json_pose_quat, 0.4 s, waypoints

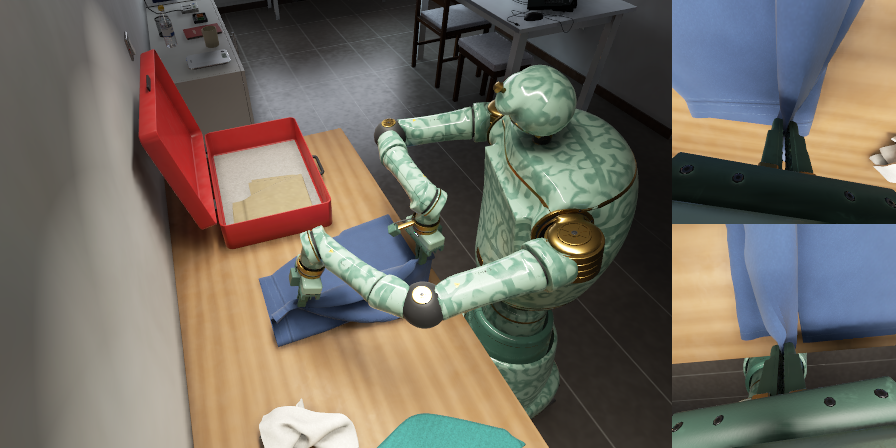R 325 24 134, 0 0 -100, 43 -90 0, 4. L 649 125 103, 26 4 -96, -19 98 -1, 5. Base. Camera 529 851 1080, 2 -72 -70, -100 2 -4
{"right": {"position": [0.325, 0.024, 0.134], "rotation": [0.002, -0.975, -0.220, 0.000], "gripper": 0.004}, "left": {"position": [0.649, 0.125, 0.103], "rotation": [0.134, -0.096, 0.986, 0.006], "gripper": 0.005}, "base": [0.000, 0.000, 0.000]}

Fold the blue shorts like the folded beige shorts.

{"right": {"position": [0.324, 0.027, 0.151], "rotation": [0.002, -0.975, -0.222, 0.003], "gripper": 0.000}, "left": {"position": [0.649, 0.126, 0.108], "rotation": [0.132, -0.096, 0.987, 0.003], "gripper": 0.007}, "base": [0.000, -0.001, 0.001]}
